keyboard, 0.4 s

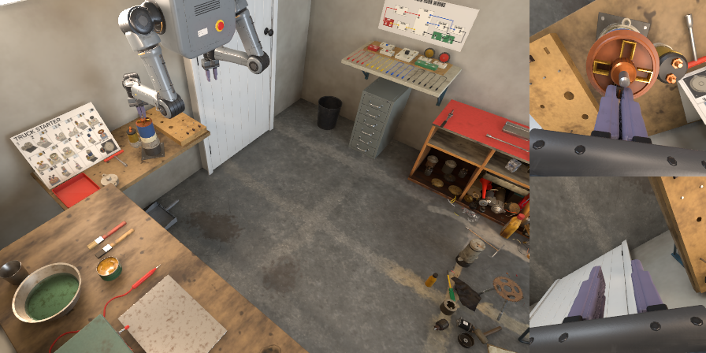R -309 989 1796, 0 100 0, -87 0 -49, 35. L -651 1031 1465, 0 100 -1, -97 0 -26, 7. Base. Camera 1266, 1 72 70, 100 -1 0

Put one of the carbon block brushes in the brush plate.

L> d1 z15
